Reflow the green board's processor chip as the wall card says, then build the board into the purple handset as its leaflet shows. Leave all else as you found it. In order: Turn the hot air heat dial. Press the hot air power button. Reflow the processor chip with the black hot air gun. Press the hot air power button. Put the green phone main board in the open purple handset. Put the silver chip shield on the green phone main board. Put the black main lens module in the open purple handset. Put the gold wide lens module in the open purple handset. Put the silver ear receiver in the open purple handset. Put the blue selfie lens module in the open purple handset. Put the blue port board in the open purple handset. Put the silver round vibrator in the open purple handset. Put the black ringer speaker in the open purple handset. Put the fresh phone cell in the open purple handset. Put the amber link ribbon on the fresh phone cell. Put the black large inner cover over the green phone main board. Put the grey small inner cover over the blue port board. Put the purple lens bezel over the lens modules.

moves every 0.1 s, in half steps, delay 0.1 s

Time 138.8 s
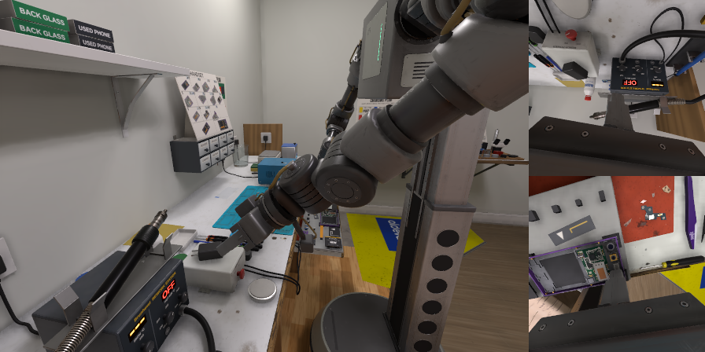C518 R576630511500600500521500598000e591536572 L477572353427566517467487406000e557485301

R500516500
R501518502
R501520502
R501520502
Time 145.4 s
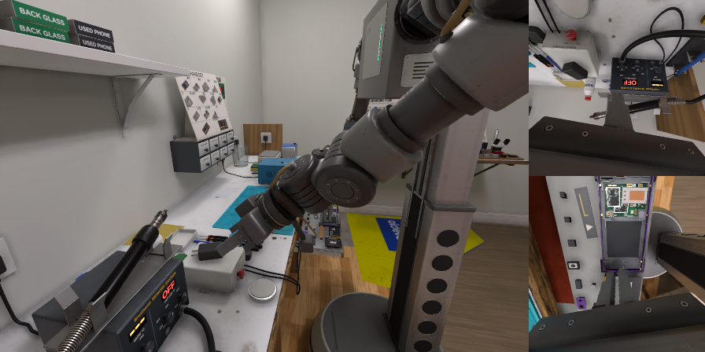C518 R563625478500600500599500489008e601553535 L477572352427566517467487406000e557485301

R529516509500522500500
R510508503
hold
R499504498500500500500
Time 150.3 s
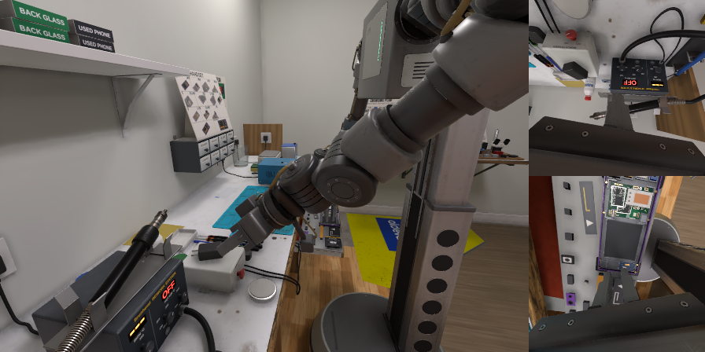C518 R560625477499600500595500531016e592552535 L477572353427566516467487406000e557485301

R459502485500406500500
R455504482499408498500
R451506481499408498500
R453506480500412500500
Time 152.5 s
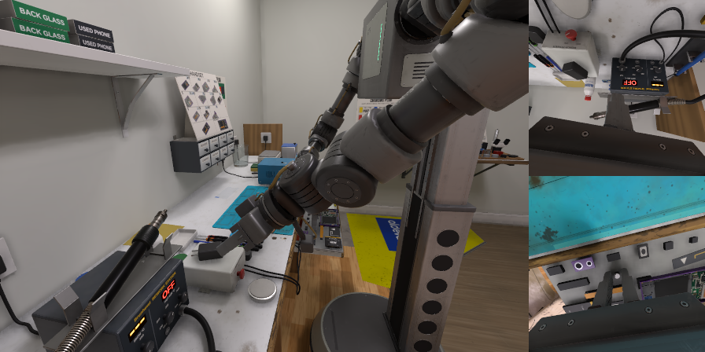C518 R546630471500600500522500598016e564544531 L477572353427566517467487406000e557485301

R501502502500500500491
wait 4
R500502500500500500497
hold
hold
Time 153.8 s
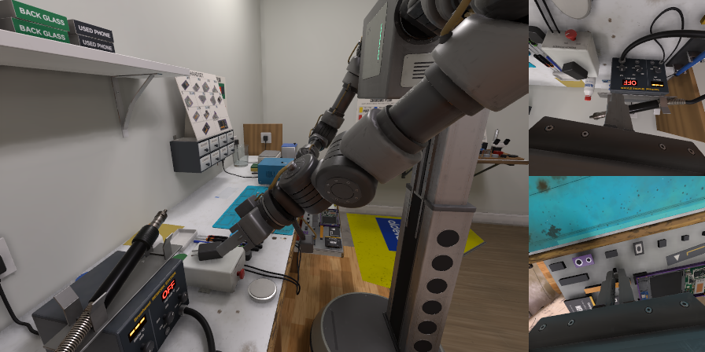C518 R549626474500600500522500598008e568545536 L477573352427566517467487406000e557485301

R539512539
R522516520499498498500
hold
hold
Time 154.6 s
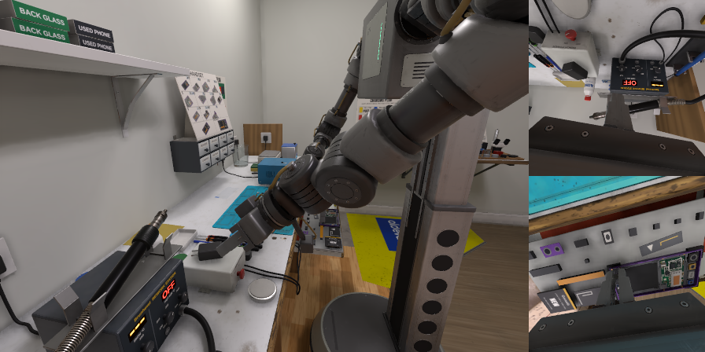C518 R556627481500600500521500598008e572545542 L477572353427566517467487406000e557485301

hold
R500510500
R500516500
R501516502
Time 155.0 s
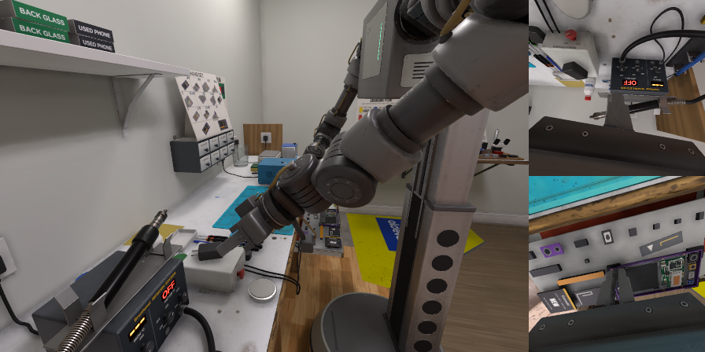C518 R556628481500600500521500598008e572545542 L477572353427566517467487406000e557485301

R501512502
R500508500
hold
hold
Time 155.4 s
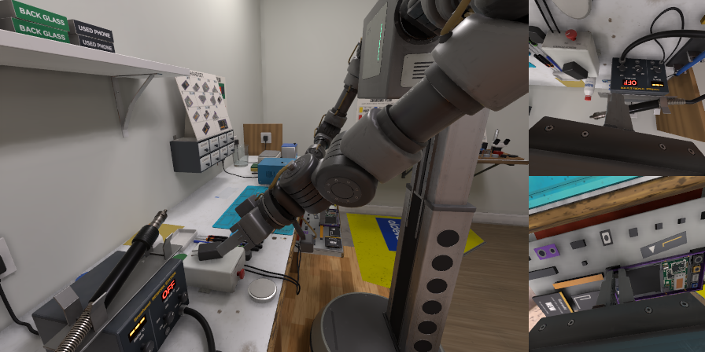C518 R556629481500600500521500598008e572545542 L477572353427566517467487406000e557485301

R500502500500500500506
hold
hold
hold
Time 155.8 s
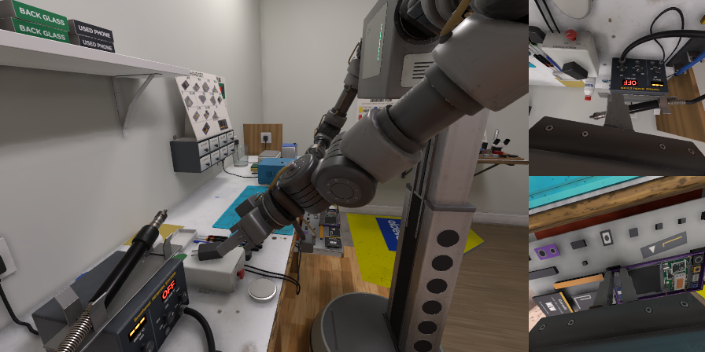C518 R556629481500600500521500598014e572545542 L477572353427566517467487406000e557485301

hold
R502498499
R502494499
R500488500
R498488501
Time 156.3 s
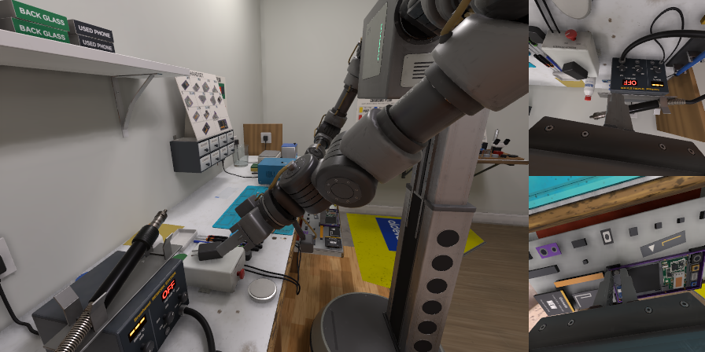C518 R556628481500600500521500598014e572545542 L477572353427566517467487406000e557485301

R500492500
R500498500
R500500500
hold
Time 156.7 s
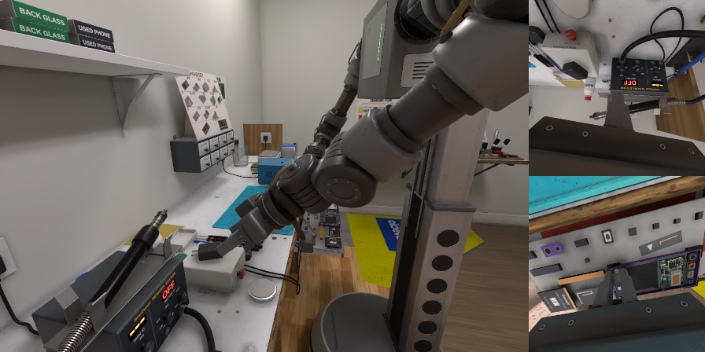C518 R556626481500600500521500598014e572545542 L477572353427566517467487406000e557485301

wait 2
R491498503501502502508
R480496505
R475498507
R477502506
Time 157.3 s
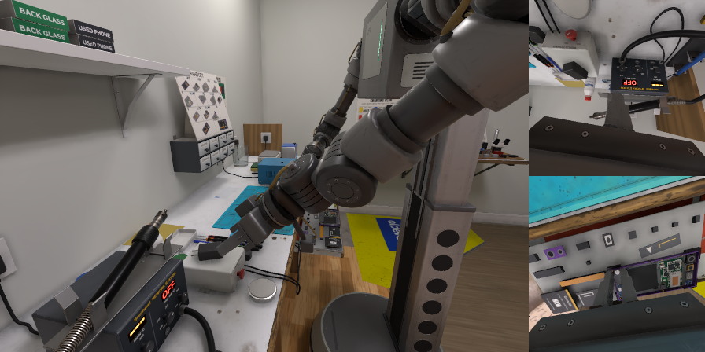C518 R553625482499600500522500598022e570544542 L477572353427566517467487406000e557485301

R484504503
hold
hold
hold
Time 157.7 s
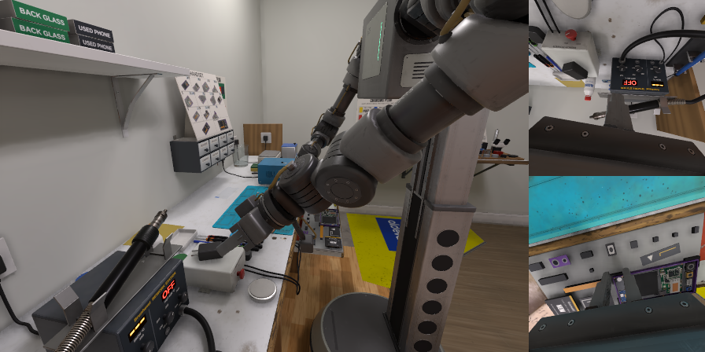C518 R551625482500600500522500597022e569544542 L477572353427566517467487406000e557485301

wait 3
R487502505
R473502507
R463504509
R467506507
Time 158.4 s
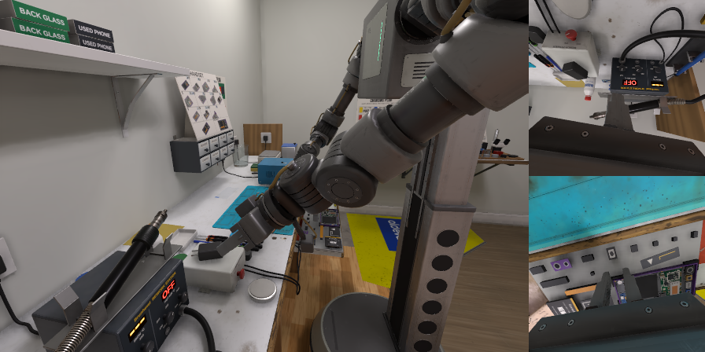C518 R547625483500600500522500598022e567543542 L477572353427566517467487406000e557485301

R468510507
R474512505
R484514503
R491516503
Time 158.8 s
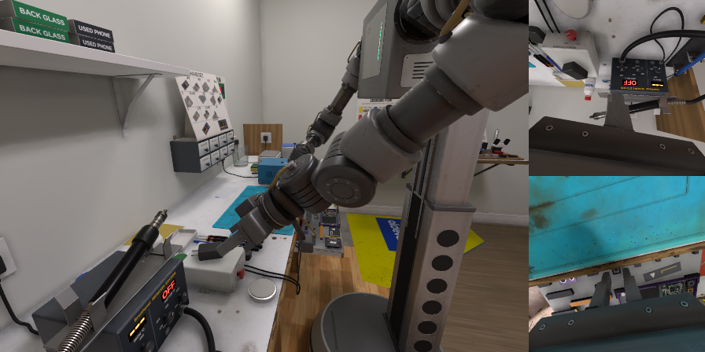C518 R541627484500600500522500597022e564542542 L477572353427566517467487406000e557485301

R496514501
R498512501
hold
hold
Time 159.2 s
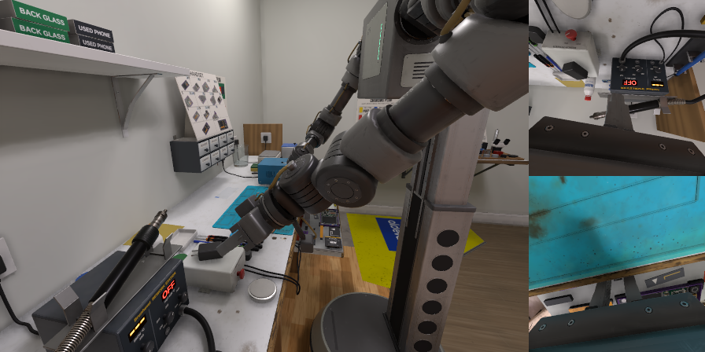C518 R541630484500600500522500598022e564542541 L477572353427566517467487406000e557485301

hold
R500502500500498500489
hold
hold
hold
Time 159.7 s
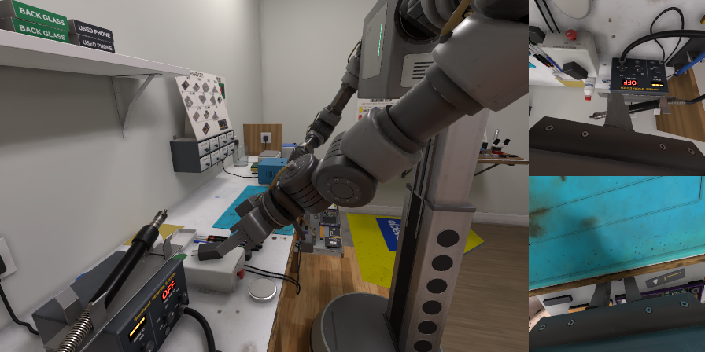C518 R541630484500600500521500598015e564541541 L477572353427566517467487406000e557485301

hold
hold
R500502500500500500495
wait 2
R500494500
R504484501
R524478496
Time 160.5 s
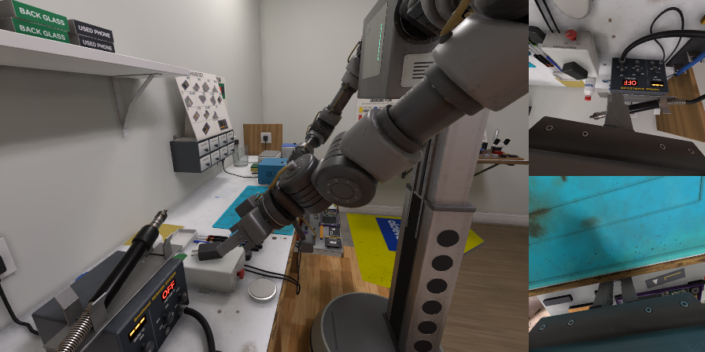C518 R541628484500600500521500598014e564541542 L477572353427566517467487406000e557485301

R552480490499500498500
R577486484
R587496482
R574510483
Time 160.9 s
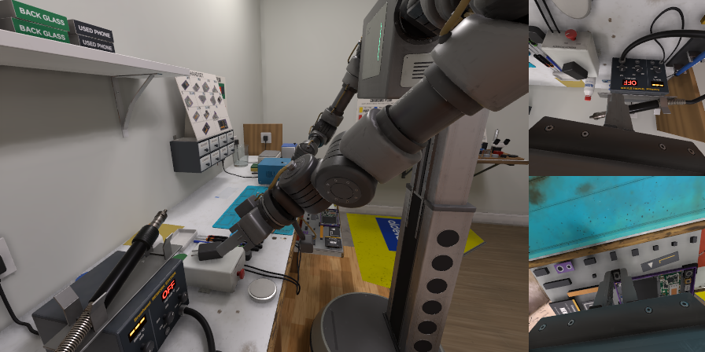C518 R552624482500600500521500598014e570544542 L477572353427566517467487406000e557485301

R547518488
R521516495
hold
hold
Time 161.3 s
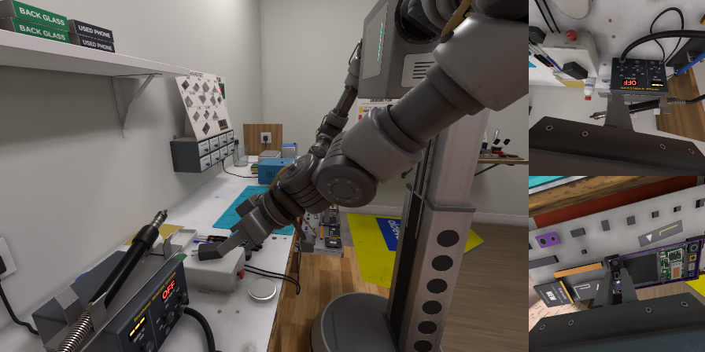C518 R560627480500600500521500598014e574546542 L477572353427566517467487406000e557485301

hold
hold
hold
hold
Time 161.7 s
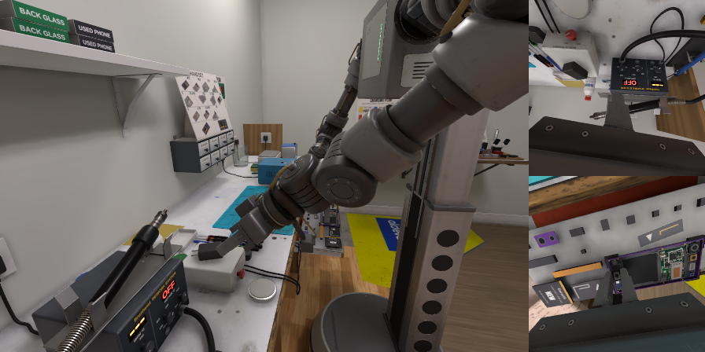C518 R560627480500600500521500598014e574546542 L477572353427566517467487406000e557485301

R500510500
R500516500
R500516500
R500512500
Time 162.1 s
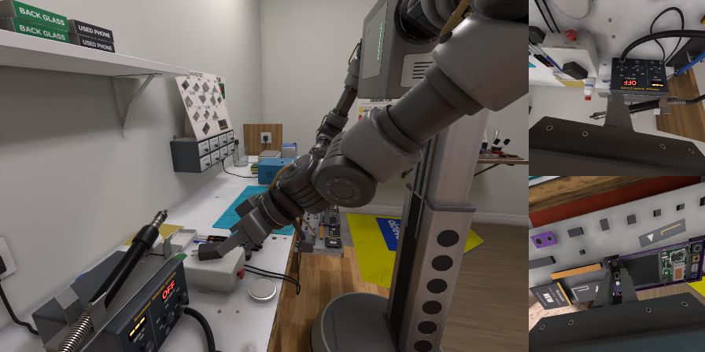C518 R560629480500600500521500598014e574546542 L477572353427566517467487406000e557485301

R502508499
hold
hold
R500502500500500500510
R500502500500500500505
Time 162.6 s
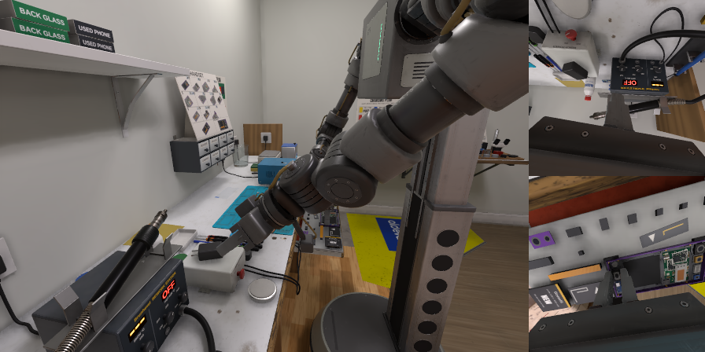C518 R560629480500600500521500598014e574546542 L477572353427566517467487406000e557485301

hold
hold
hold
hold
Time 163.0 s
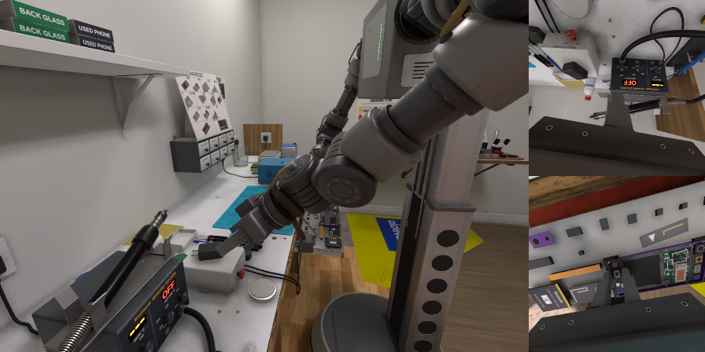C518 R560629480500600500521500598019e574546542 L477572353427566517467487406000e557485301

R501498502
R501492502
R500488500
R500488500
R500492500
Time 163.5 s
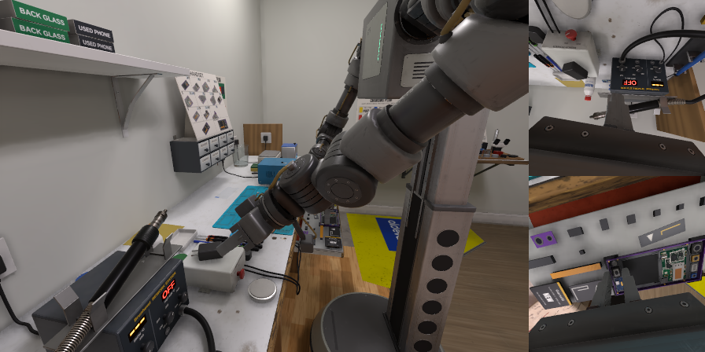C518 R560627480500600500521500598019e574546542 L477572353427566517467487406000e557485301

hold
hold
hold
R503506501500500500481
R503510501
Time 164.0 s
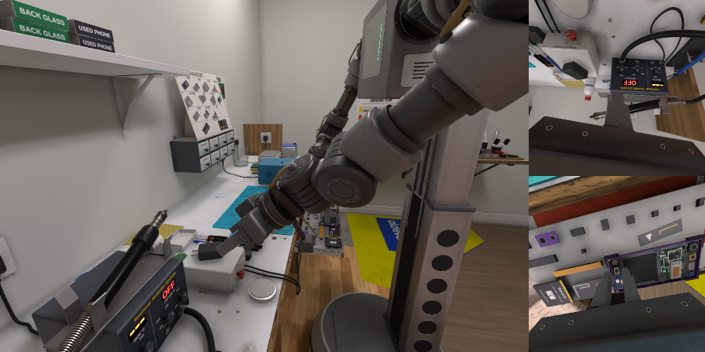C518 R560626480500600500521500598019e574546542 L477572353427566517467487406000e557485301

R503512503
R501512502
R501512502
R501512502
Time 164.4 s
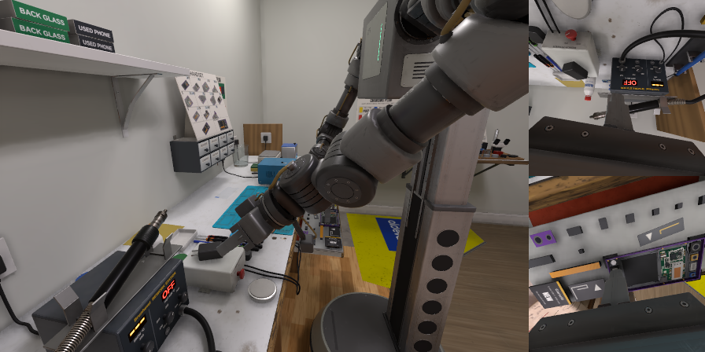C518 R561628480500600500521500598000e574546543 L477572353427566517467487406000e557485301

R501512502
R500512500
R500512500
R500516500
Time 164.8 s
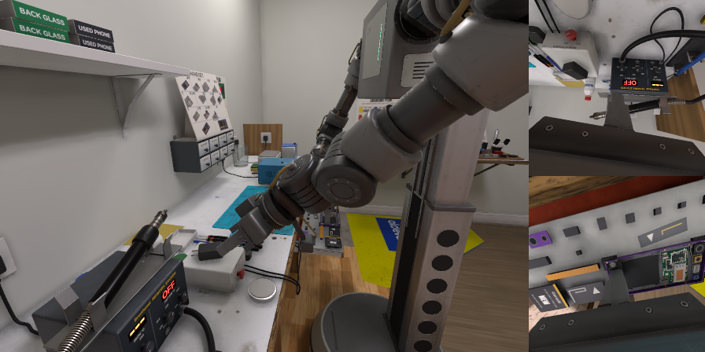C518 R561630480500600500521500598000e574545543 L477572353427566517467487406000e557485301

R500520500
R500522500
R500522500500502500500
R500520500
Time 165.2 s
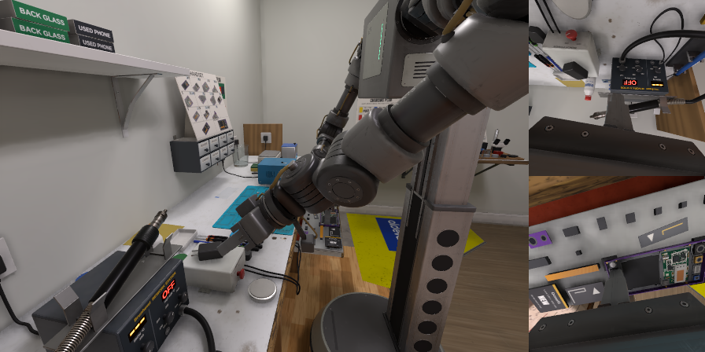C518 R561630480500600500521500598000e574545543 L478572353427566517467487406000e556485301

R500510500
R500500500
R500490500
R500482500
